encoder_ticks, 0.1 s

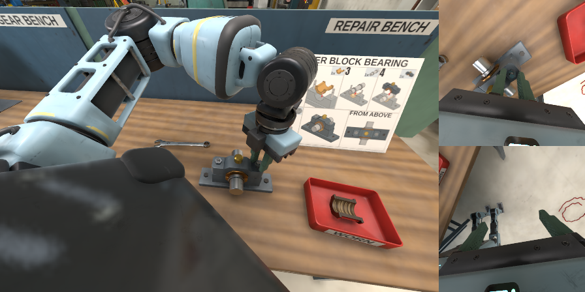R joints 45 115 18 124 130 -101 39, 310 -381 255, 0 0 -100, 0 -100 0, 110. L joints 142 41 -100 122 107 -85 67, 413 150 106, 0 0 -100, -21 -98 0, 24. Torso joints 362. Base. Head 46 47. Camera 185 58 403, 47 50 -73, 72 -69 0
2555,3360,2254,3457,3522,899,2488,110,3667,2510,911,3432,3262,1076,2806,24,362,0,0,2048,2575,2580

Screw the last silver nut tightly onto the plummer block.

2554,3359,2253,3458,3521,900,2488,110,3692,2506,882,3432,3273,1097,3101,24,363,0,0,2048,2575,2580
